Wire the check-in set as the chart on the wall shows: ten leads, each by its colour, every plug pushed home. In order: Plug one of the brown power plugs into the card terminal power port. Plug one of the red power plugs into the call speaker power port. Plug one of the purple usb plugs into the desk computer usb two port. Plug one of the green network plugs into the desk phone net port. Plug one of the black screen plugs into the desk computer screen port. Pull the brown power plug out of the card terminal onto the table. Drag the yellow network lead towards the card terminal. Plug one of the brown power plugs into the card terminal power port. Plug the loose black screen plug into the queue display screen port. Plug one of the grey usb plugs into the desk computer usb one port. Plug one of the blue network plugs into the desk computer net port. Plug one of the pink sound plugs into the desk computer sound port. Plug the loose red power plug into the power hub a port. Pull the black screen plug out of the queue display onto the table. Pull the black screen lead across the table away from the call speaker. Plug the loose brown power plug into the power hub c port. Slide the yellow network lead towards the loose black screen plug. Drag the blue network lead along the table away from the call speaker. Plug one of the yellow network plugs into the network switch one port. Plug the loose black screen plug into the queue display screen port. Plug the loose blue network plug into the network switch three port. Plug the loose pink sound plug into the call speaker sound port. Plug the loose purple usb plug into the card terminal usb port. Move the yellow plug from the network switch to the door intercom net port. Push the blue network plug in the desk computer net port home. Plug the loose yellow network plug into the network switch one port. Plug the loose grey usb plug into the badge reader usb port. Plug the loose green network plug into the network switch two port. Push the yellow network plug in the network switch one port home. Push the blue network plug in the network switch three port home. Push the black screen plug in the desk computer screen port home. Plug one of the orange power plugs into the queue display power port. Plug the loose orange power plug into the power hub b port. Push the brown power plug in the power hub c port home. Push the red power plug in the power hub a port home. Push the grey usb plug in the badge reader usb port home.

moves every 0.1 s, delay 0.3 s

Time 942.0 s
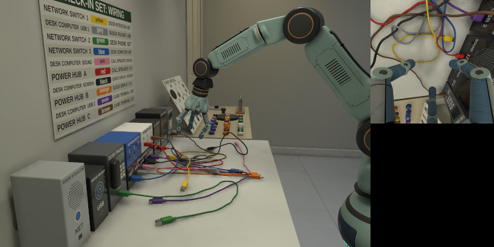C513 R503571531478596519422471556079t500452647i541524646m459524647e586480476

R497505497502524501500
R497505497502524501500
R498505498503525501500
R499506498503524501500
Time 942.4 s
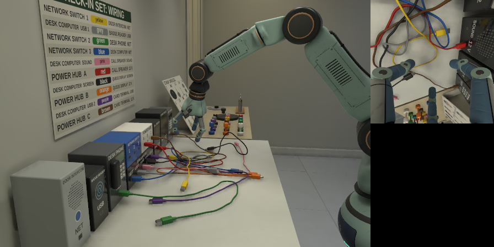C513 R502572530484594529448467579080t500452647i541524646m459524647e583481474

R499506498502524502500
R498505499502524502500
R499506500503523501500
R499511499502515501500
